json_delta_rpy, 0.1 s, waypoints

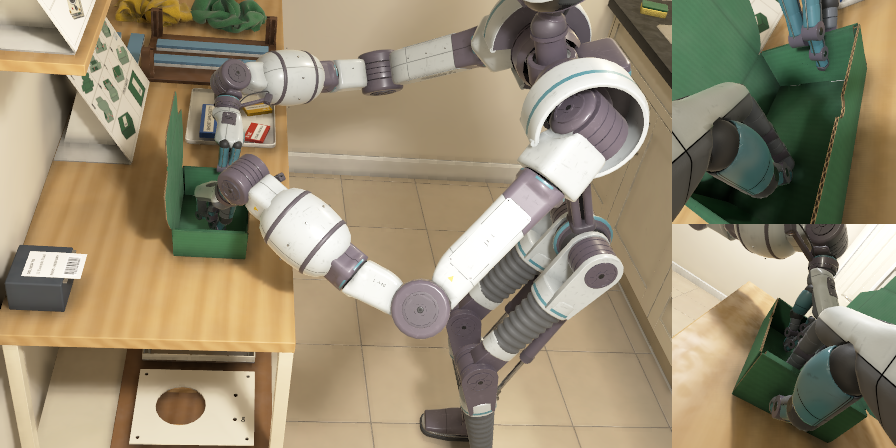R 741 -116 47, 5 33 -94, 4 94 33, 5, tips 22 40 153, 24 78 156, 9 52 86. L 766 56 23, 1 -1 -100, -63 77 -2, 0, tips 18 -51 152, 26 -62 154, 9 -56 79. Base. Camera 722 1582 1246, -12 -78 -61, -99 7 11

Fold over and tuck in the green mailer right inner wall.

{"right": {"position": {"x": 2.3, "y": 3.6, "z": -12.4}, "rotation": {"roll": -1.6, "pitch": 1.6, "yaw": 0.5}, "grip": 0.02, "thumb": {"thumb_x": -0.1, "thumb_y": 1.0, "thumb_z": 0.0}, "index": {"index_x": -0.1, "index_y": -0.8, "index_z": -0.4}, "middle": {"middle_x": -0.3, "middle_y": 1.9, "middle_z": 7.1}}, "left": {"position": {"x": -1.0, "y": 1.4, "z": -18.7}, "rotation": {"roll": 1.0, "pitch": 1.2, "yaw": -0.5}, "thumb": {"thumb_x": 7.3, "thumb_y": -32.6, "thumb_z": -15.3}, "index": {"index_x": 6.2, "index_y": 33.0, "index_z": -17.7}, "middle": {"middle_x": 0.0, "middle_y": 0.0, "middle_z": -0.1}}, "base": {"forward": 0.0, "left": -0.2, "turn_left": -0.1}}
